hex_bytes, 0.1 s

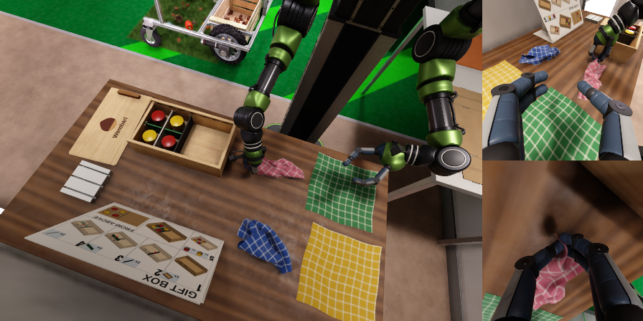R 89 784 333, 0 100 0, -36 0 93, 0, tips 0 -5 146, 12 4 147, -12 7 147. L 395 612 252, -84 47 -27, -28 5 96, 45, tips 0 32 145, 12 -30 146, -12 -30 146. Base. Camera 813, 6 91 41, 100 -7 0

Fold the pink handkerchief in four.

7F27F67AD800800800FFF800800800800800800800800800800800800800800800A4D800800800800800800800800800800800800
